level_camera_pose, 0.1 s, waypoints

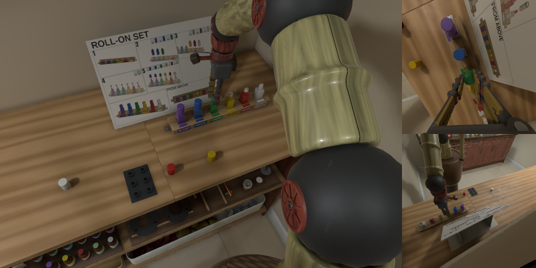R 91 696 644, -1 100 0, -11 0 99, 24. Base. Camera 796, 5 82 57, 100 -6 0
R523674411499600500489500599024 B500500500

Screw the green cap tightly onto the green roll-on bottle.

R523674411499600500532500595014
